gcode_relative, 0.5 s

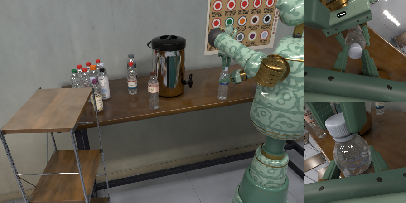R 418 -91 1186, 87 39 -32, 41 -91 0, 56. L 402 -98 1272, 0 0 -100, 16 99 0, 29. Base. Camera -331 1273 1839, 63 -62 -47, -71 -70 -3

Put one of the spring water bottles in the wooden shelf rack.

T1 G91 G1 X-1.5 Y0.0 Z0.4 A-0.1 B0.2 C0.1 S76.5
T2 G91 G1 X-0.5 Y0.8 Z7.2 A-0.2 B-0.2 C0.1 S50.2
